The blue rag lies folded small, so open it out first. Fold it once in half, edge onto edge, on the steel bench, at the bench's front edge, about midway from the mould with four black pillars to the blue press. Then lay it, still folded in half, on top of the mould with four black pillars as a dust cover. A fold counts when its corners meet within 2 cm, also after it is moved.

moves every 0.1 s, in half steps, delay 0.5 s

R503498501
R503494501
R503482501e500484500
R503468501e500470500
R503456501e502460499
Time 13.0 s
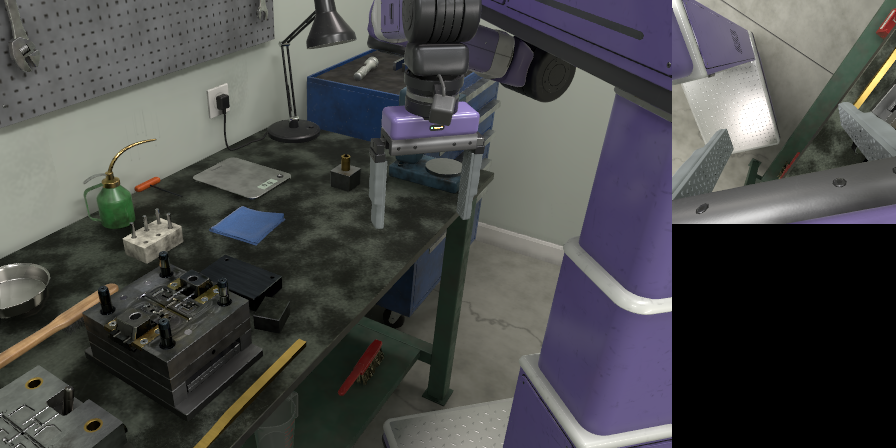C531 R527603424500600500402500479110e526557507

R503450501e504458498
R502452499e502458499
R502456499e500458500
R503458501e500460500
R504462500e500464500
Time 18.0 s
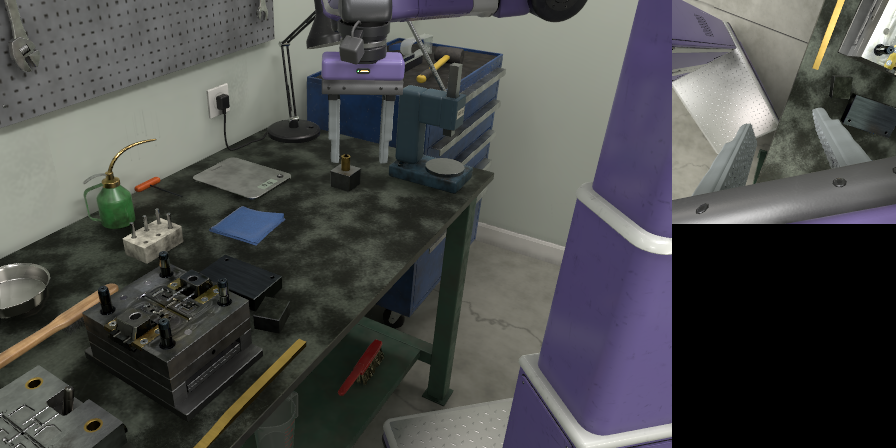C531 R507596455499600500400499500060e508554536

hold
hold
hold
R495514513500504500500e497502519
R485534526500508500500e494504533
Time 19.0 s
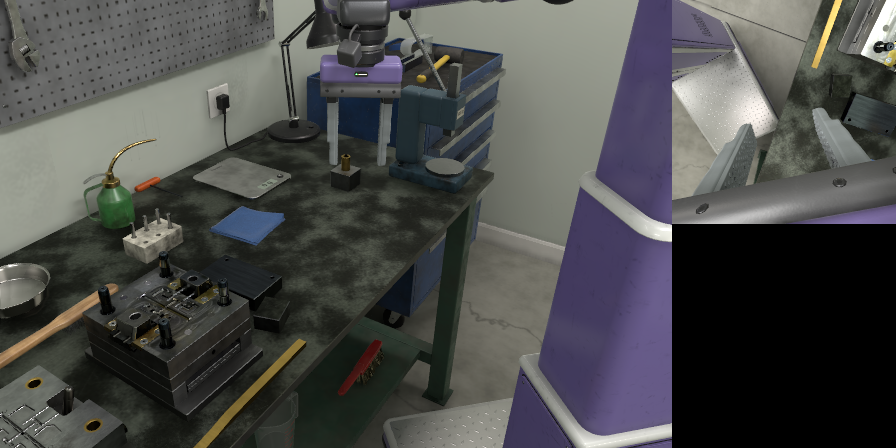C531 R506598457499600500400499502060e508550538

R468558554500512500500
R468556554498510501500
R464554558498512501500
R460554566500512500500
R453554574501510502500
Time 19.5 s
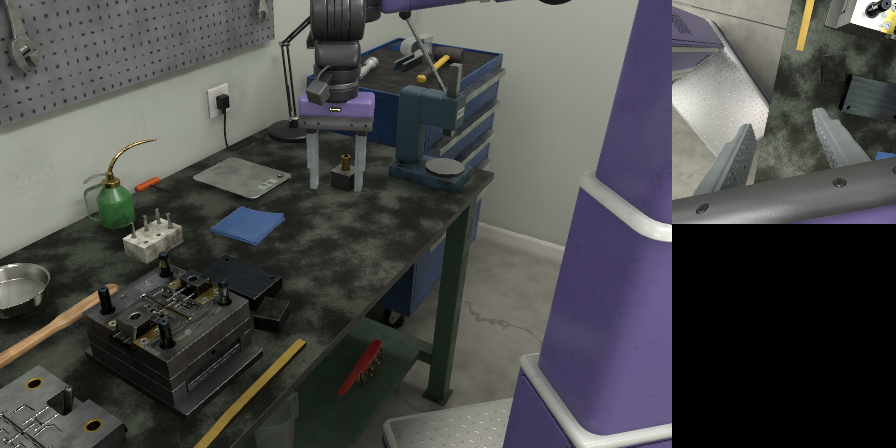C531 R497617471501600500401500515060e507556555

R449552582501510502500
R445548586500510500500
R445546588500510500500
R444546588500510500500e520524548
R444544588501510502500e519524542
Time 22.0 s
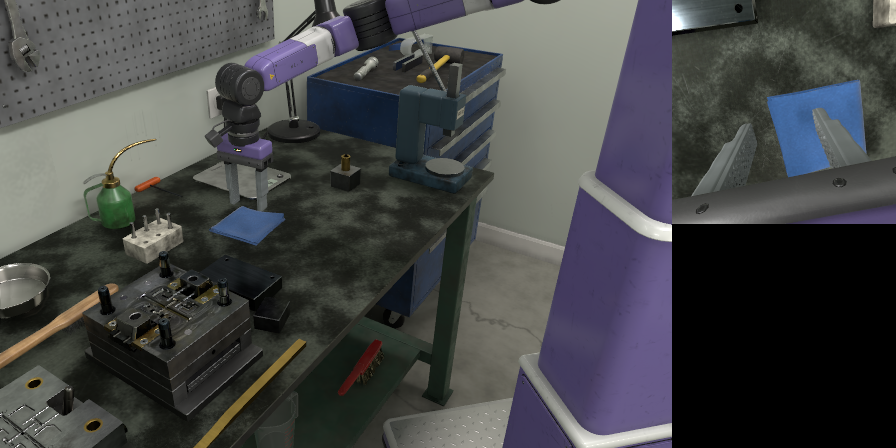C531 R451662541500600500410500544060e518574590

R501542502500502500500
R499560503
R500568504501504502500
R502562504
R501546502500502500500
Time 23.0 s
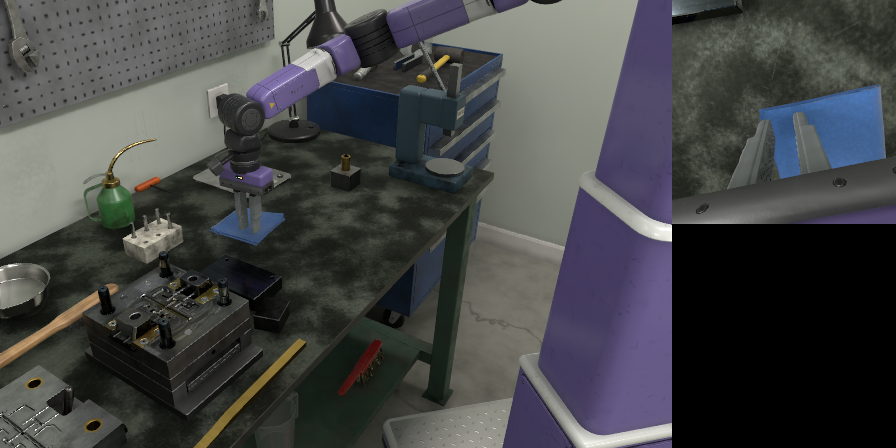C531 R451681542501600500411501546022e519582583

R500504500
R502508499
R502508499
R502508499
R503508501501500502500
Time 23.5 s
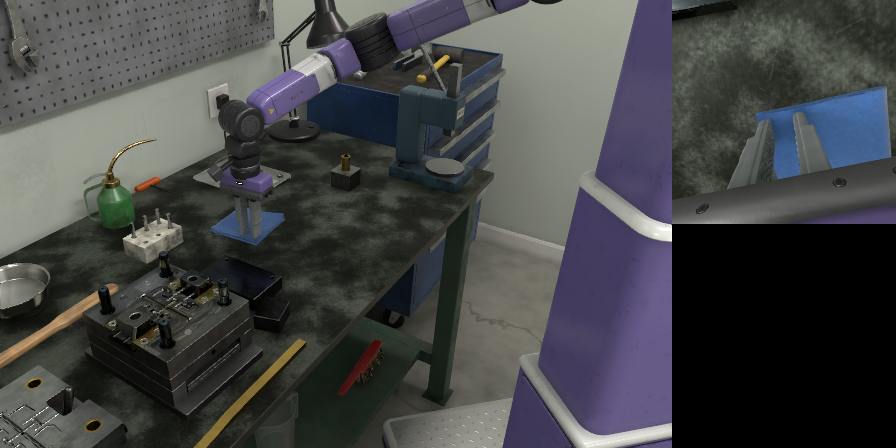C531 R451682542501600500411501546022e519583583

R502496499500500500500
hold
hold
R503498501
R503498501
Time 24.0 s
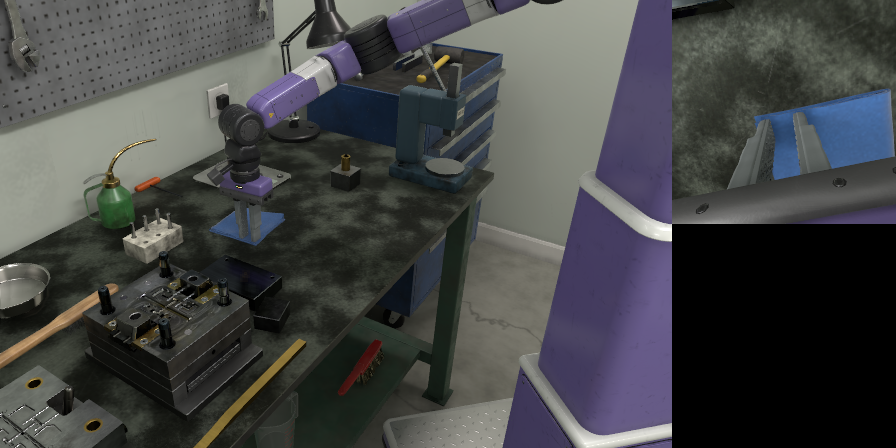C531 R450684542500600500411500546022e519584581

hold
R504498498
R516500487501502502500
R530502473
R543504458500502500500
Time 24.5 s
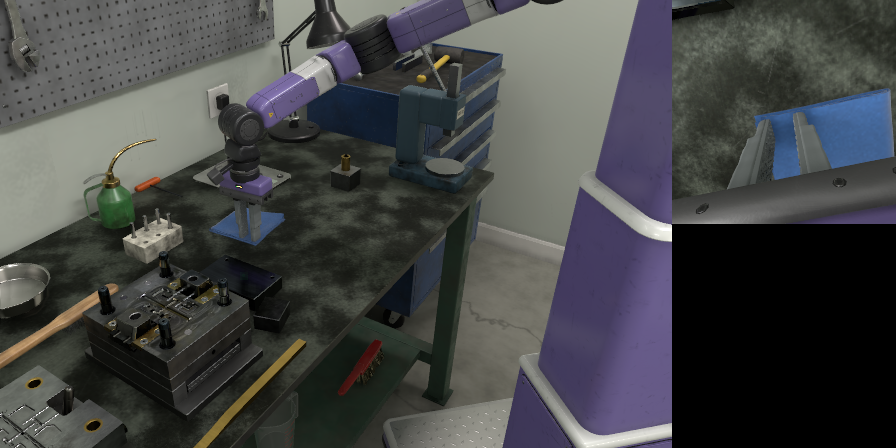C531 R450684542501600500411501546022e519584581

R556504447
R562502442500502500500
R564504441500504500500
R564504439
R565504438500502500500
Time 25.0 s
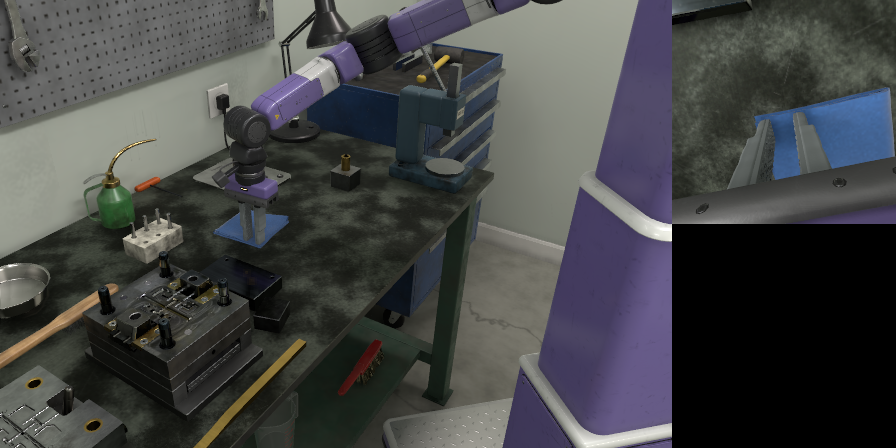C531 R454684538500600500412500547022e520584583

R565504438500504500500
R564504441
R564504439499502498500
R564504439499502498500
R565504438500504500500
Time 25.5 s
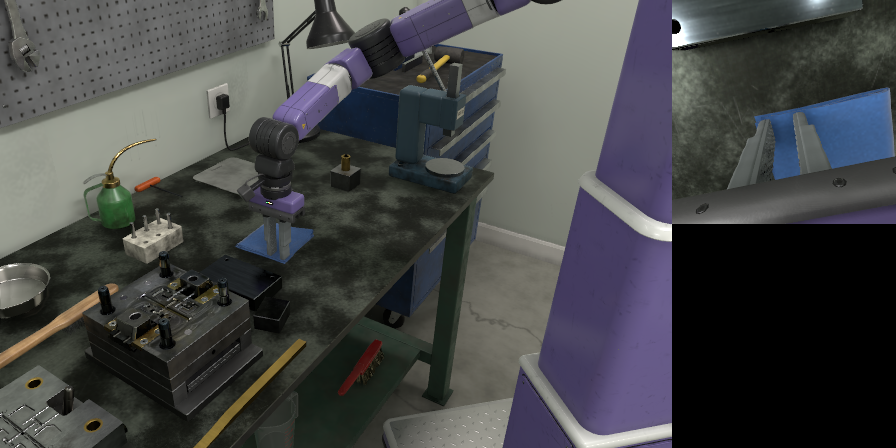C531 R470684523499600500413499549022e522587584

R564504441
R564504441500502500500
R561504442500502500500
R554504452
R541504463500502500500
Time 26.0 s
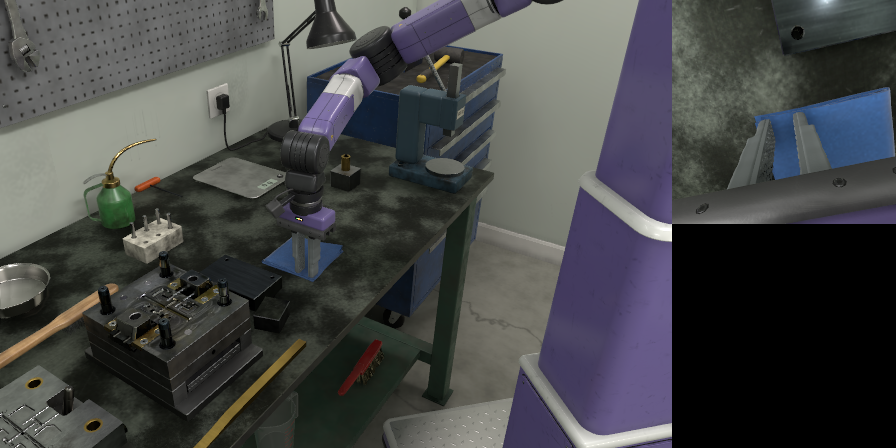C531 R486684507499600500414500552022e522590580

R524504479
R511504491
hold
hold
R504504500500500500490
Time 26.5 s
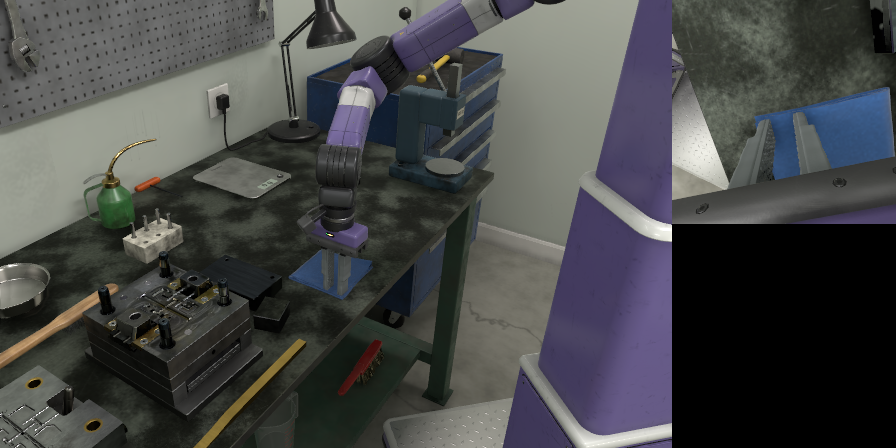C531 R500684493499600500416499554022e523594572

R504504500500500500490
R504504500500500500490
R503504501500500500494
R503504501500500500494
R503504501500500500495
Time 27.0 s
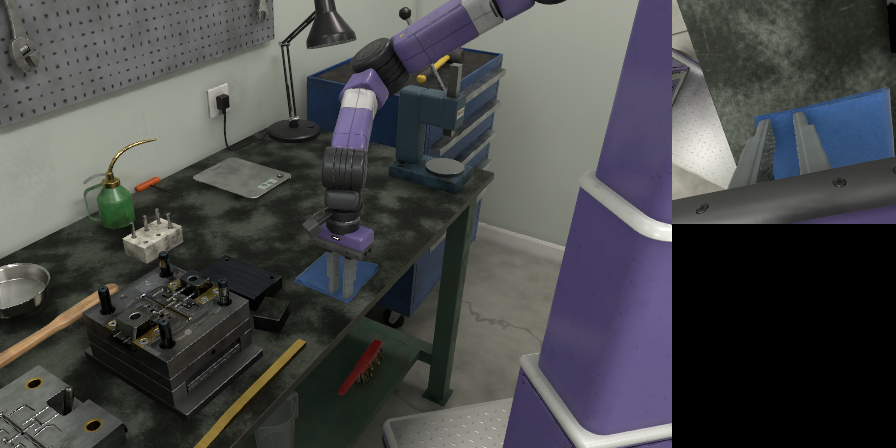C531 R502684491499600500416499554022e523594571

hold
hold
hold
hold
hold
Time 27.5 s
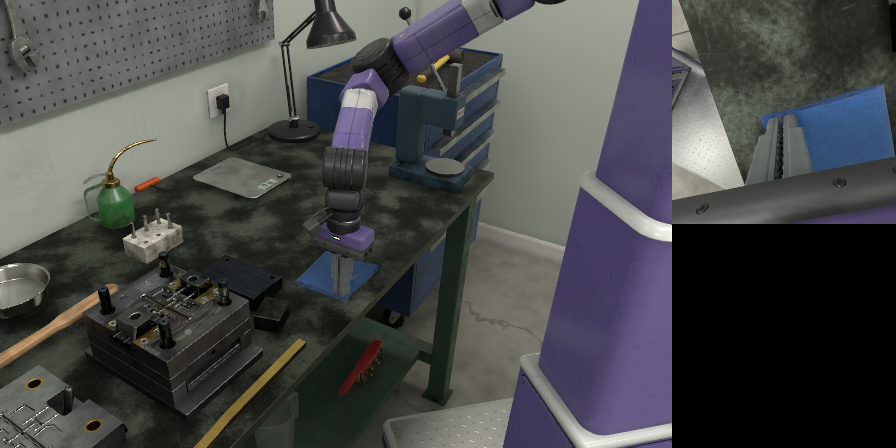C531 R502684491499600500416499554003e523594571

hold
hold
hold
hold
hold
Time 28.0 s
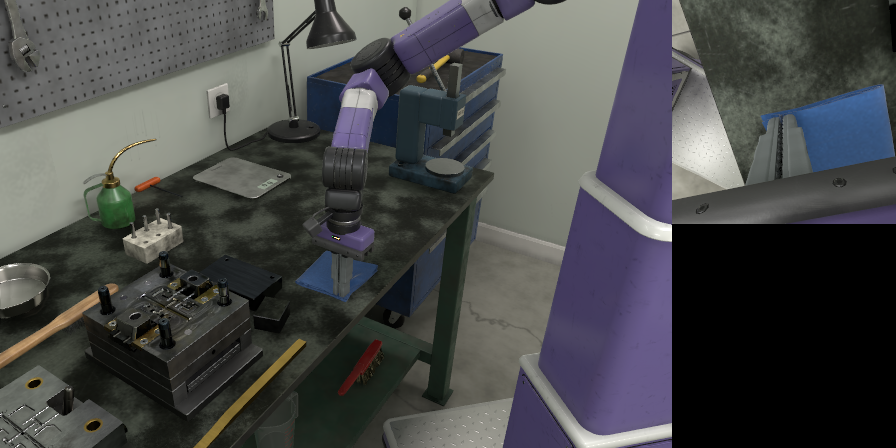C531 R502684491499600499416499554003e523594571

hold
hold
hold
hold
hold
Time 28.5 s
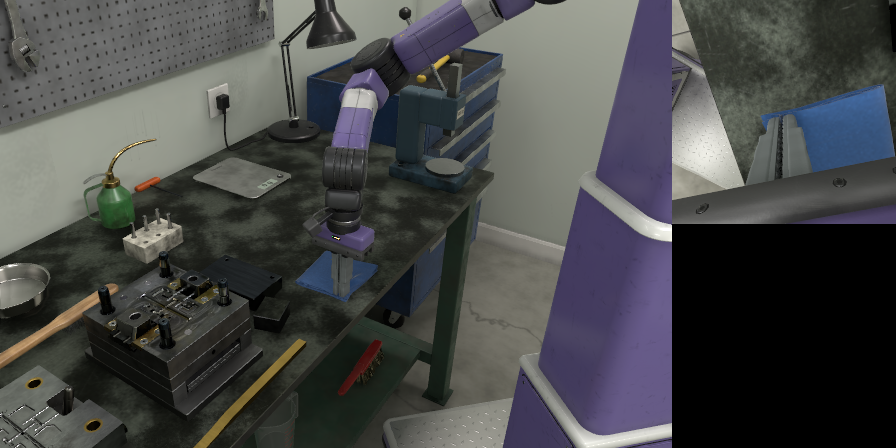C531 R502684491499600499416499554003e523594571

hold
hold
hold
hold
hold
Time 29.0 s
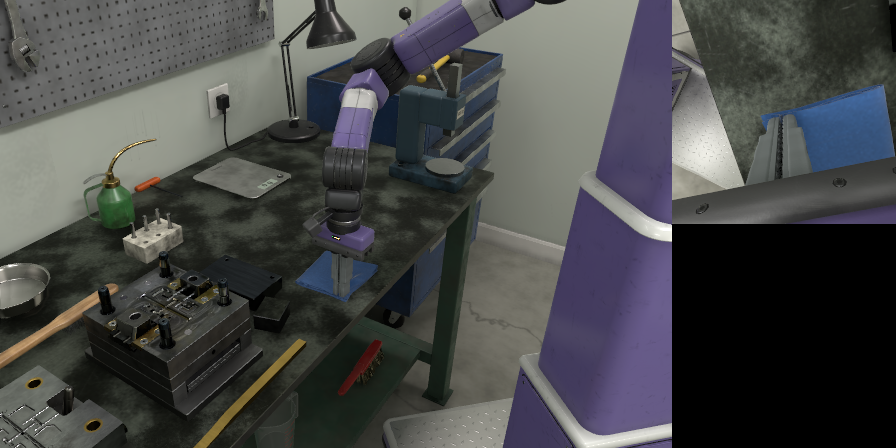C531 R502684491499600499416499554003e523594571

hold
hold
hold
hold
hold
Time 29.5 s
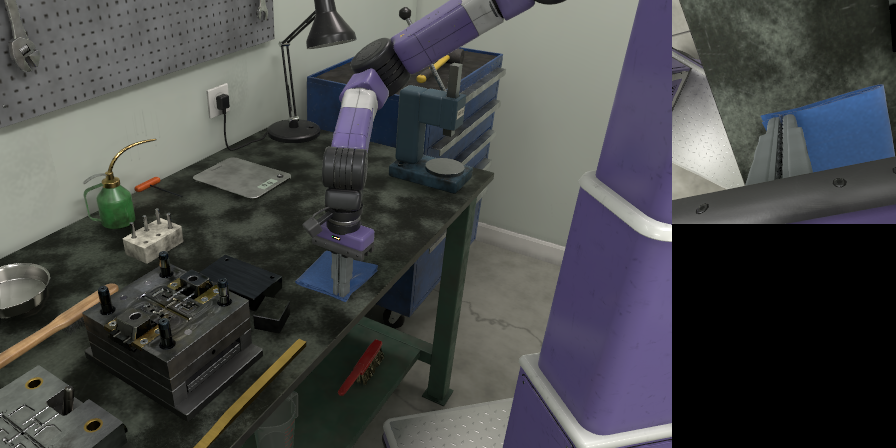C531 R502684491499600499416499554003e523594571

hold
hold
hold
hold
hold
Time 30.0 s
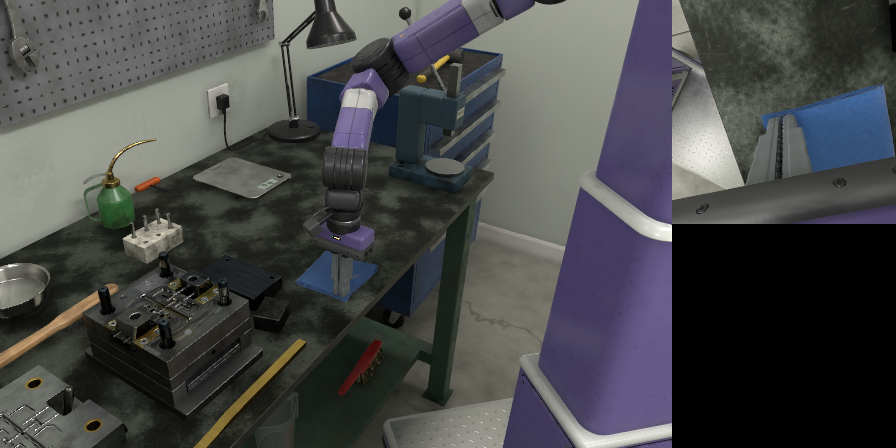C531 R502684491499600499416499554003e523594571

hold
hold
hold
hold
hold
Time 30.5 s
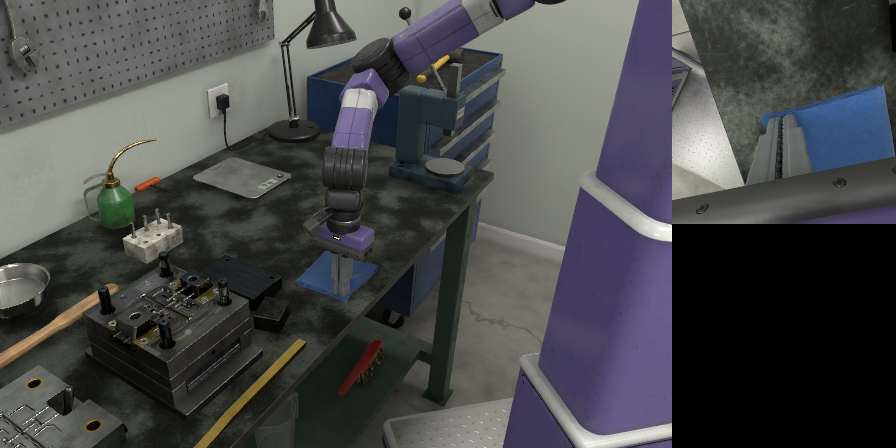C531 R502684491499600499416499554003e523594571

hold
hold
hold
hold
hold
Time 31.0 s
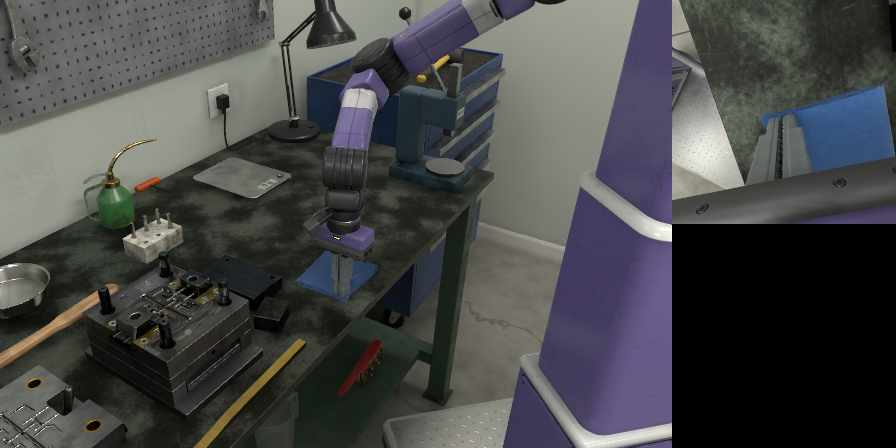C531 R502684491499600499416499554003e523594571

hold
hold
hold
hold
R501502502
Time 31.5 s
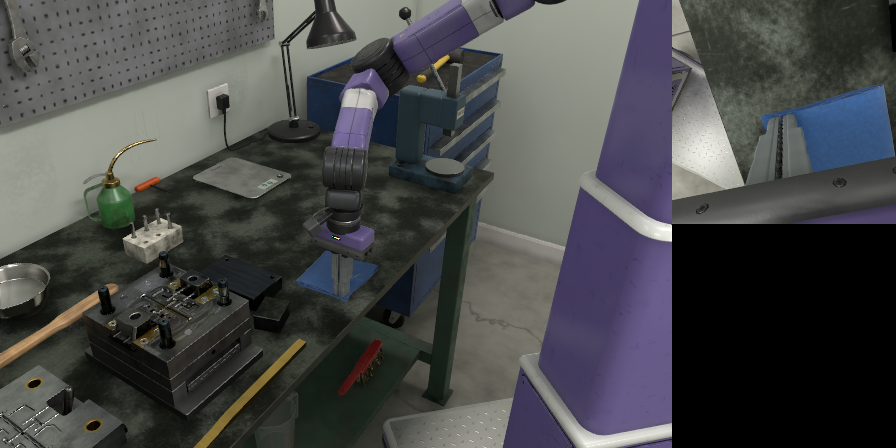C531 R502684491499600499416499554003e523594571

R497490503
R492476508
R490466508
R490466506
R493478505
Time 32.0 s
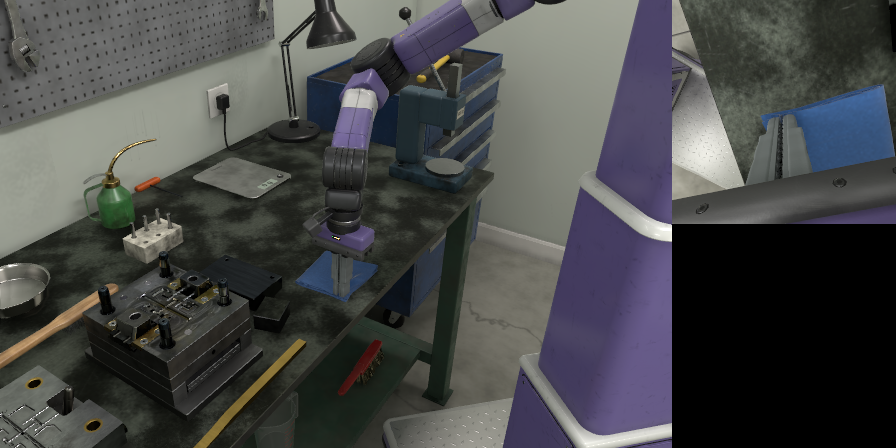C531 R502684491499600499416499554003e523594571

R499490503
hold
hold
hold
hold
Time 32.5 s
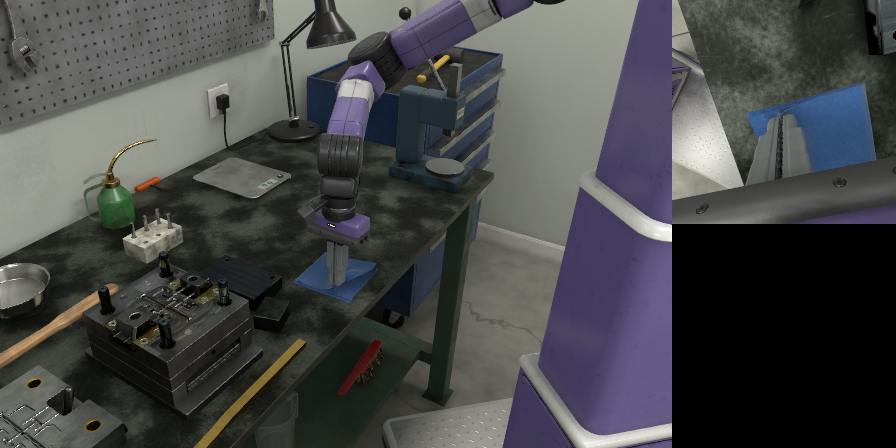C531 R499678492499600500416499554003e521591573

hold
R503500501
hold
hold
hold
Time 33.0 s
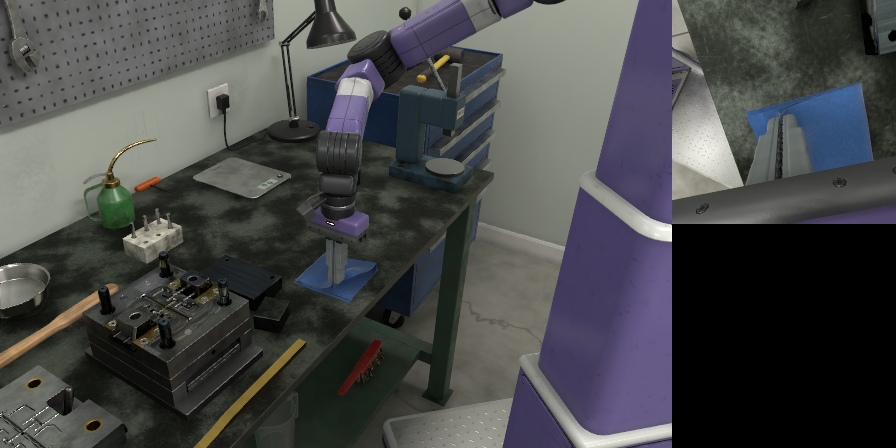C531 R499677492499600500416499554003e521591573

R492482508501500497500
R480466515
R461456525
R447456535
R435464542
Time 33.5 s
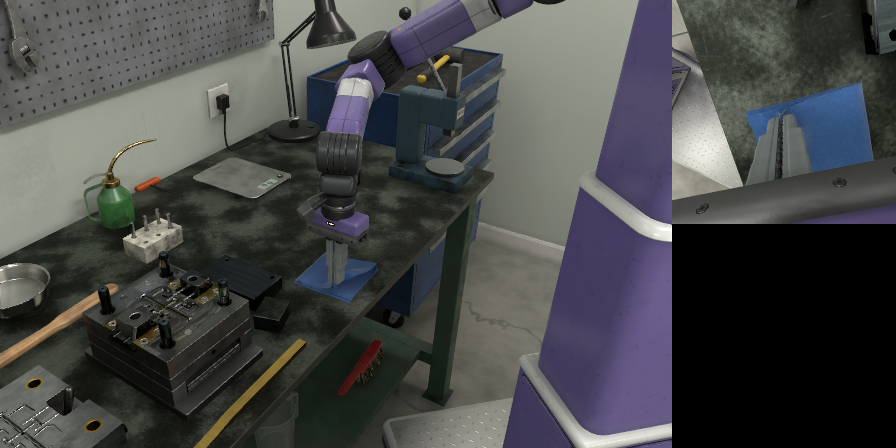C531 R499678493499600500416499554003e521591573

R430476546
R429492547
R429504547
R429518547
R434530545
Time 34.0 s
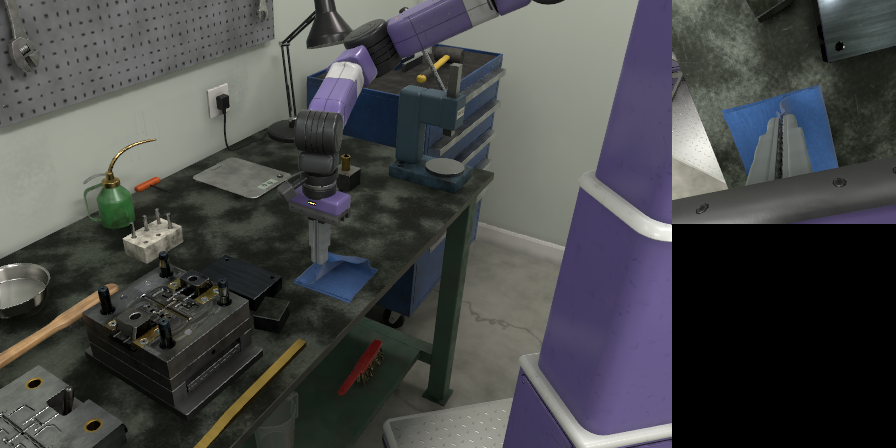C531 R489669499500600500416500554003e519585577

R445546536
R458554528
R473552518
R487540510
R497520503
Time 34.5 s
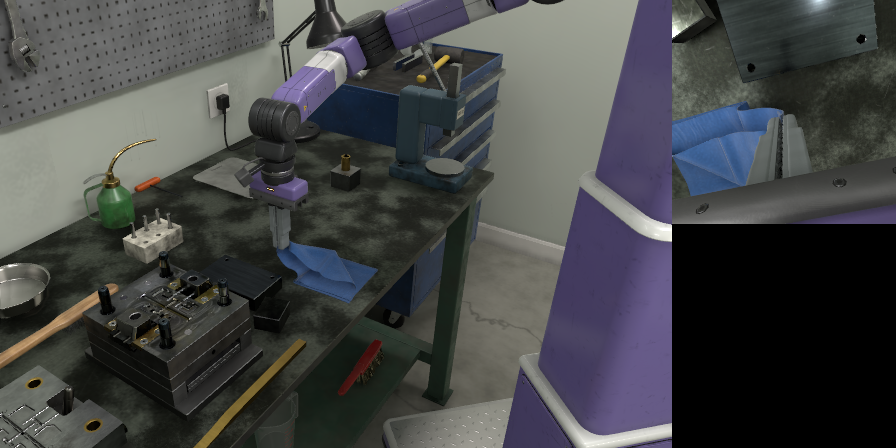C531 R469670512501600500416501554003e517581579

hold
R502500499
hold
hold
R502496499500500500540
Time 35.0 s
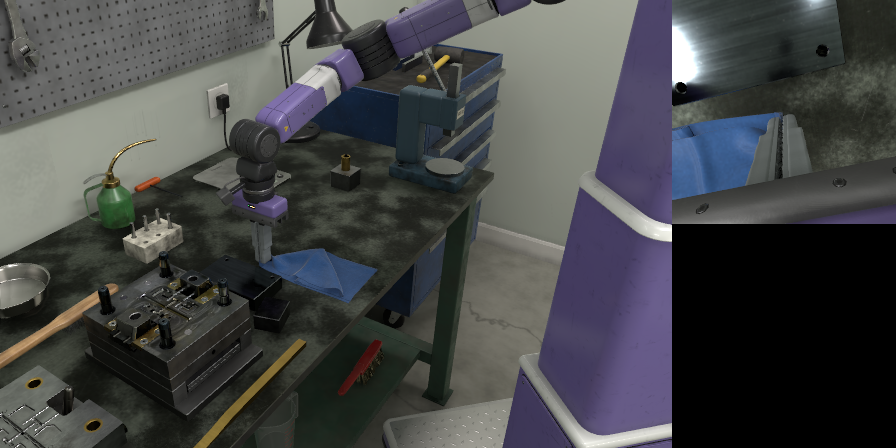C531 R460683518501600500416501554003e518585573

R503496501500500500540
R503498501500500500540
R502498499500500500540
R502498499500500500530
hold
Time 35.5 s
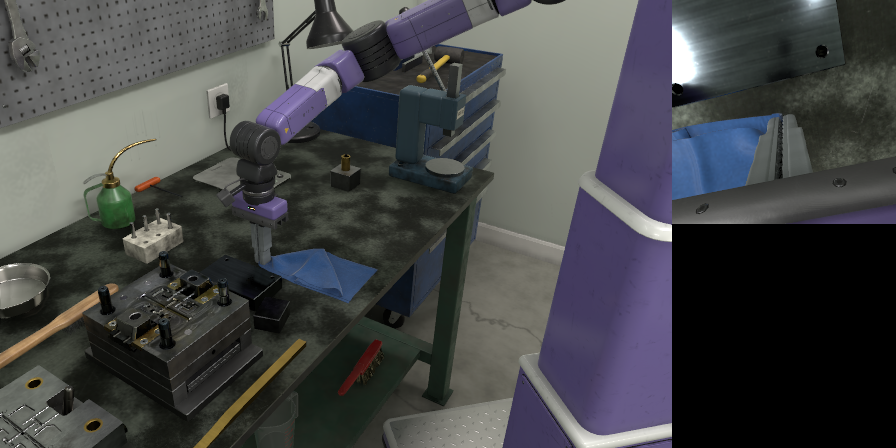C531 R460684518500600500416500554003e518585573

hold
R502496499
R502494499
R500478500
R499460503
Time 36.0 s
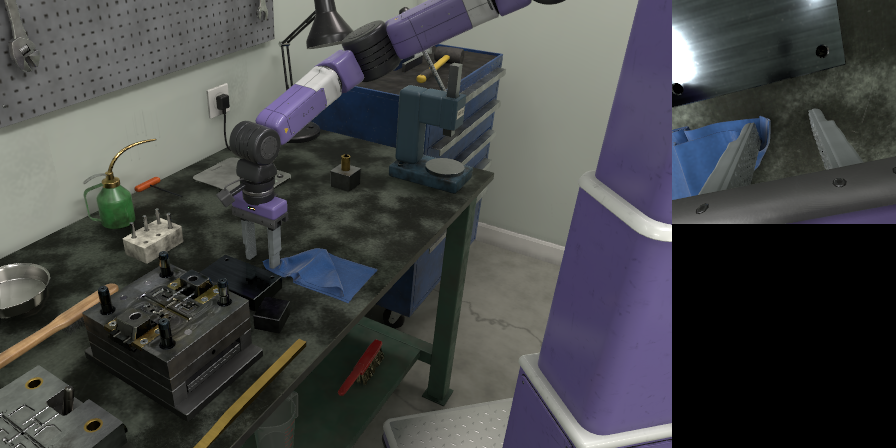C531 R460684518500600500416500554060e518585573

R506450498
R517450489
R541454472500498500500e501494519
R562458461500492500500
R567472457500474500500
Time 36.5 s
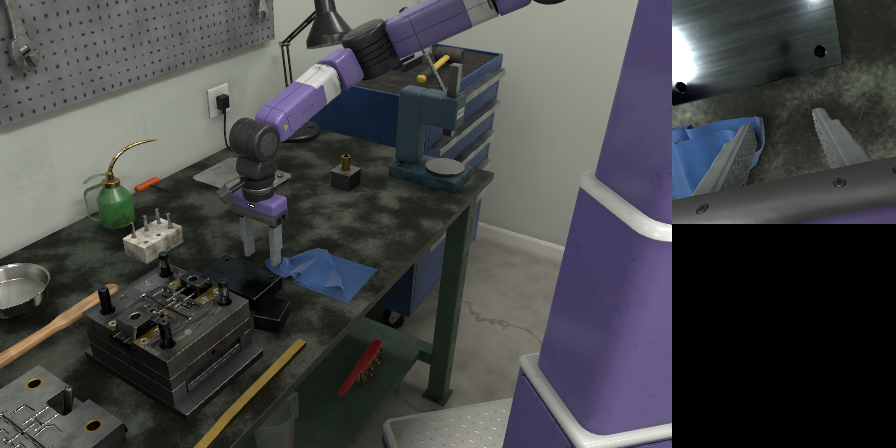C531 R460681518500600500416500554060e518585574

R561486460500458500500
R557498461499448498500
R553502461499442498500
R554504463500438500500
R554504463500438500500
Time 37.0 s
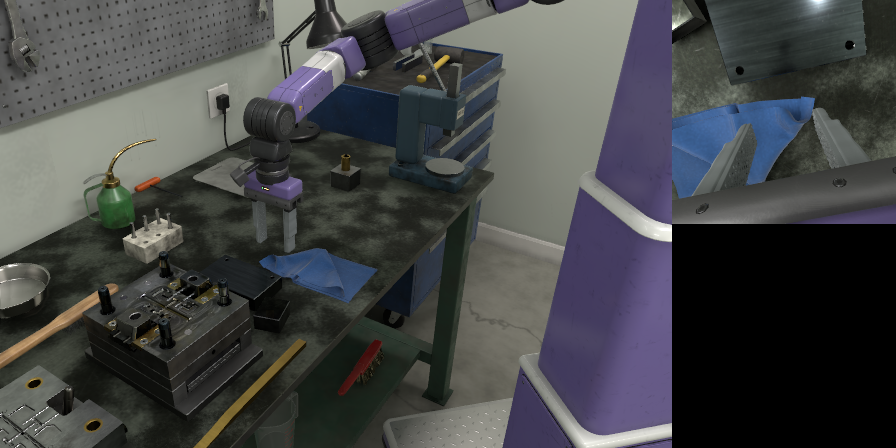C531 R470669511500600500413500550060e517581579

R551506461500440500500
R549504462500440500500
R548502465499444498500
R542502472499452498500
R534502477500464500500
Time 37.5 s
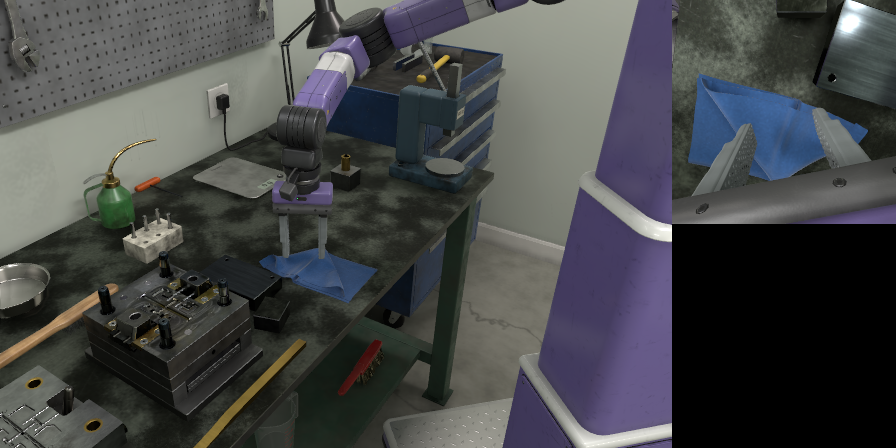C531 R486670500500600500400500493060e516579577

R524502484500474500500
R513500490500486500500
hold
R501496502
R501496502
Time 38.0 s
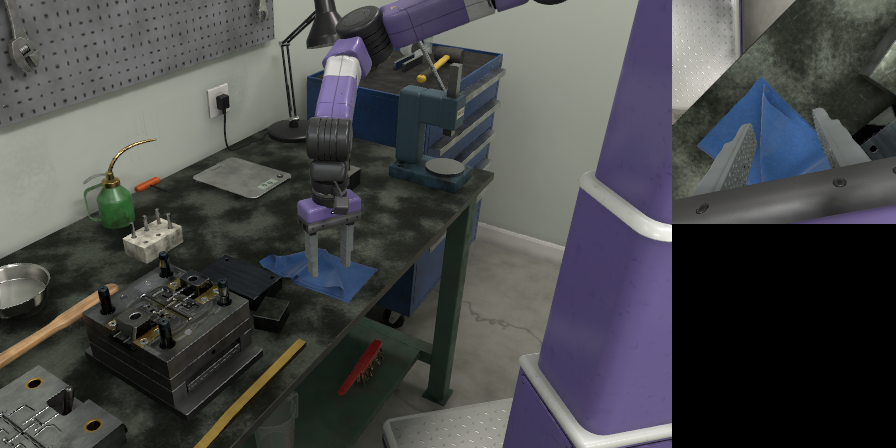C531 R497671492500600500414500450060e514578572

hold
hold
R507516497500504500480
R513534495500508500500
R515544494500510500500e515536489
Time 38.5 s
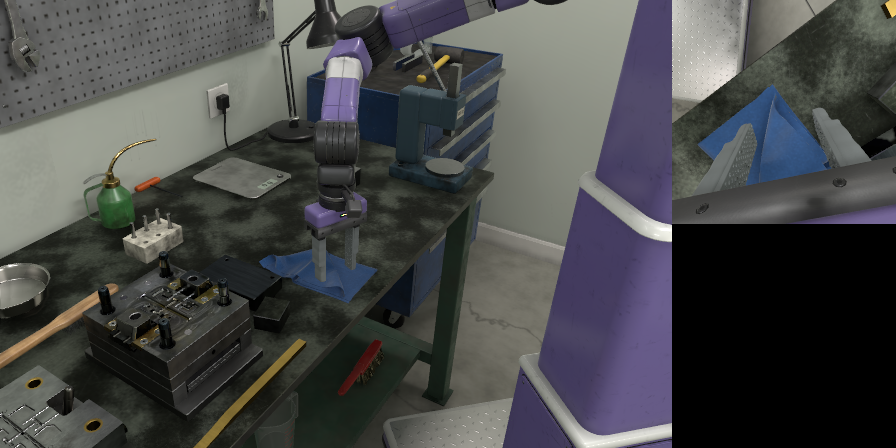C531 R499671490500600500418500442060e514578570

R514544492500512500500
R510536494
R506524498
R504512500
hold
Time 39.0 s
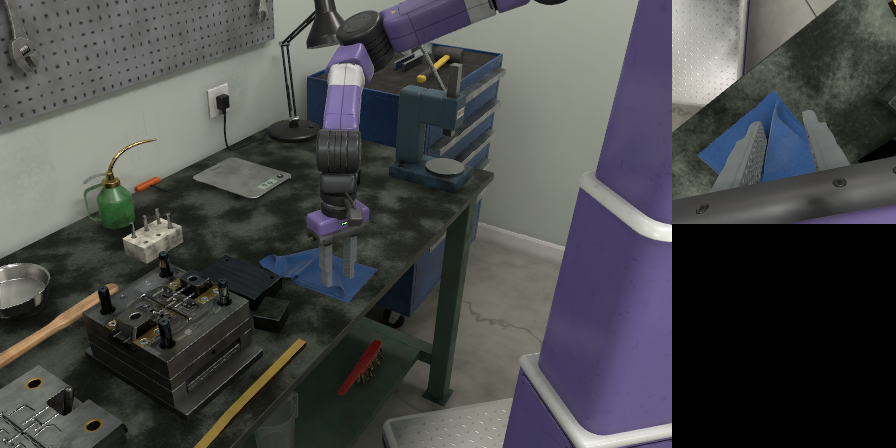C531 R500676489500600500416500446040e515580569

hold
hold
R500496500500502500460
hold
hold
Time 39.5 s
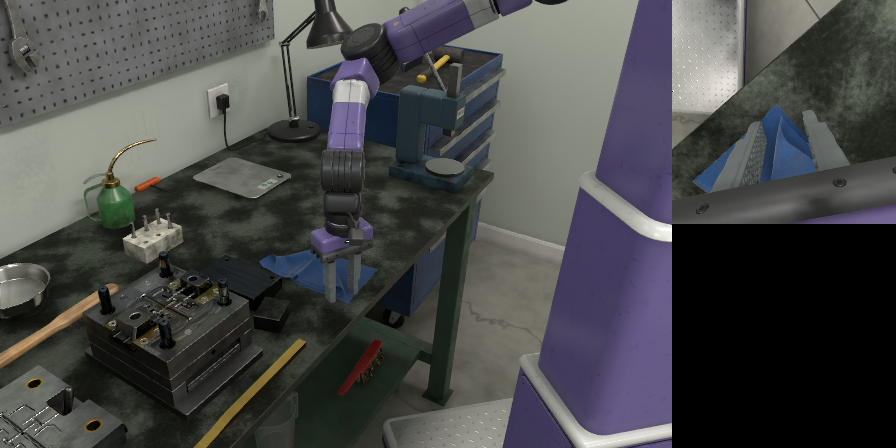C531 R502684488501600500414501449040e517586567

hold
hold
hold
R502488504
R499468509
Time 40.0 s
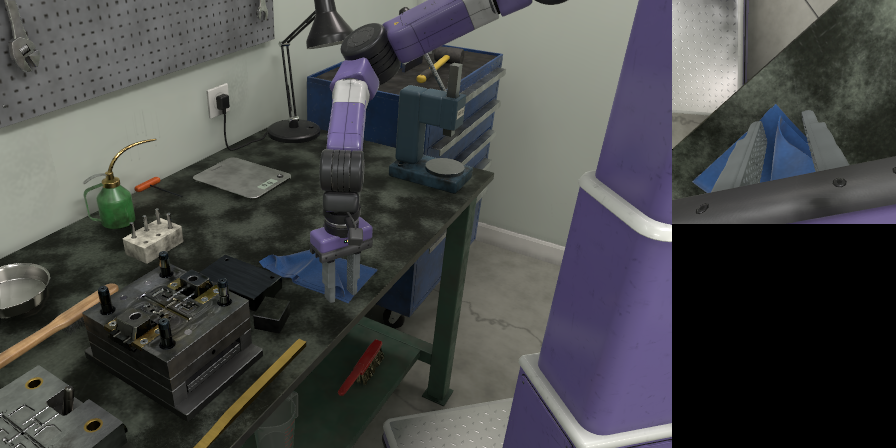C531 R502684488501600500413501450028e517586567

R496454512
R499452513
R500464511
hold
R501496502
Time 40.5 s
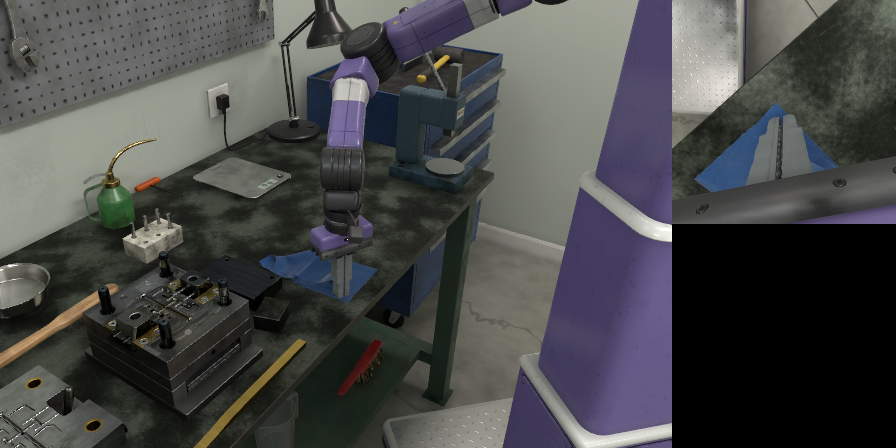C531 R502682489501600500413501450002e517586567

hold
hold
hold
R501478508497500499500
R499458520497502497500
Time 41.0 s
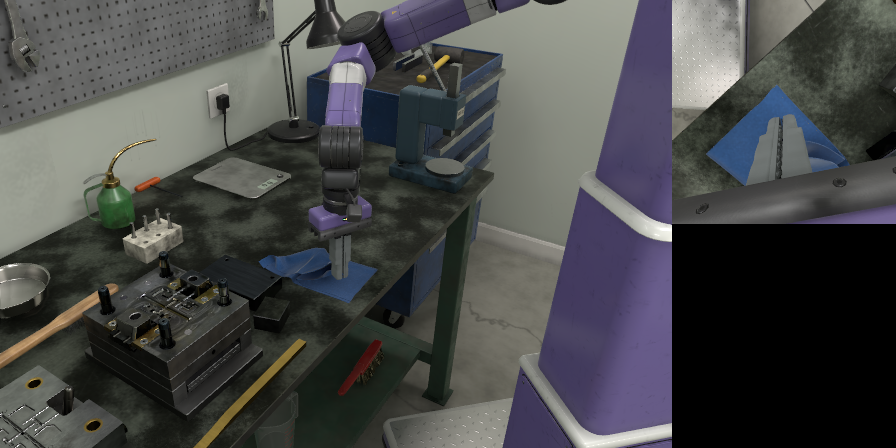C531 R501674491501600500413501450002e515581572

R498438531496504495500
R499426539494504492500
R494424554493506488500
R493430566489508483500
R490442576488510481500
